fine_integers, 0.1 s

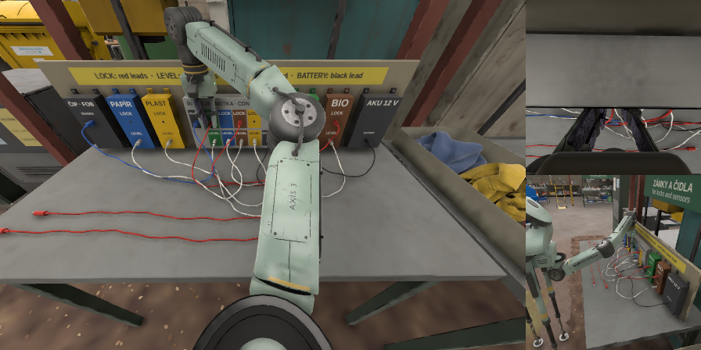R 795 181 148, 7 0 -100, 2 -100 0, 21. Base. Head 0 42. Camera 240 0 408, 74 0 -67, 0 -100 0
79513,18113,14774,31366,250,1124,2070,0,0,0,15,7322

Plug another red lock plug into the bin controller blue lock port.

79013,18112,15575,31364,257,1139,2071,-11,-1,0,20,7320
